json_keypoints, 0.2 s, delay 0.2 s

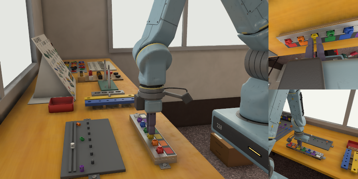R 445 55 46, 0 0 -100, -1 -100 0, 8. Base. Camera 626 693 321, -20 -95 -24, -98 21 -1
{"arm": {"points": [444.4, 54.6, 166.0, 444.7, 68.4, 46.0, 444.5, 40.7, 46.0]}, "base": [0.0, 0.0, 0.000]}

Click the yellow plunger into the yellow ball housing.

{"arm": {"points": [444.7, 53.9, 163.5, 445.1, 75.2, 43.5, 444.7, 32.4, 43.5]}, "base": [0.0, -0.1, 0.000]}
